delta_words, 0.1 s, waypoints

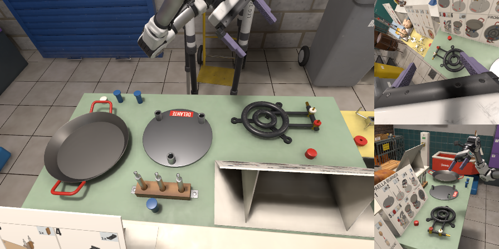R 160 301 516, 68 63 -38, -69 39 -61, 110. Base. Camera 616, -5 79 61, 100 7 0

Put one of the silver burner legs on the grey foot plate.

R right 0 B507437500
